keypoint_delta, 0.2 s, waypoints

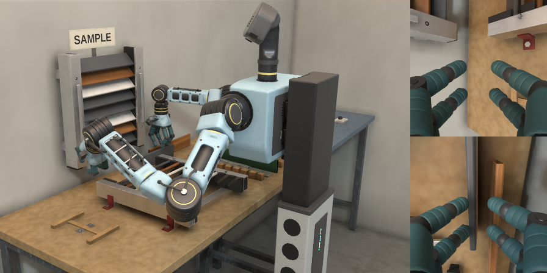R -181 615 1904, 0 100 1, -82 0 57, 19, tips 19 -18 131, 19 18 131, -19 17 131, -19 -17 131. L -352 504 1358, -30 65 70, 59 70 -40, 26, tips 19 21 131, 19 -21 131, -19 -21 131, -19 21 131. Base. Camera 694, 0 29 96, 100 -1 0

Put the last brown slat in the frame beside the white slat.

R529470519484503512473493520t500497500i500503500m500504500r500496500 L500500500503503498497497502t500500500i500499500m500500500r500500500 B500500500
